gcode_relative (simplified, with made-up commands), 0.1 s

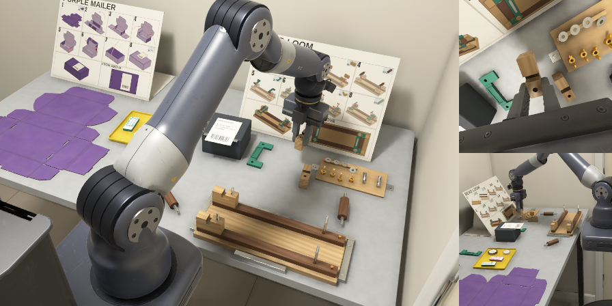R 605 -186 91, 0 0 -100, -22 -98 0, 22. Base. Camera -317 -341 789, 72 28 -64, 38 -92 2

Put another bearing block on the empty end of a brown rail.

G91 G1 X-18.9 Y-10.9 Z15.8 A0.0 B-0.1 C-6.5 S0.0
